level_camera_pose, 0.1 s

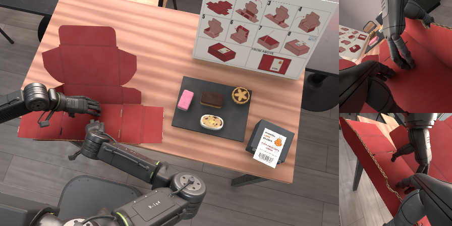R -272 990 210, -4 98 -17, -34 15 93, 81, tips 13 -8 103, 18 89 104, 4 99 103, -11 91 102, -23 87 86. L -320 998 306, 2 100 1, -100 2 -7, 81, tips 14 7 103, 18 -89 104, 3 -90 105, -11 -90 102, -24 -88 86. Base. Camera 1812, -1 95 30, 100 1 0
R432747302496598483466515593081t500500500i500500500m500500500r500500500l500500500 L420750327502600501400502493081t500500500i500500500m500500500r500500500l500500500 B500500500

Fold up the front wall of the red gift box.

R432749302496598480466518592081t500501500m499498501l500501499 L420752326500600500400500494081t501500500m502496500
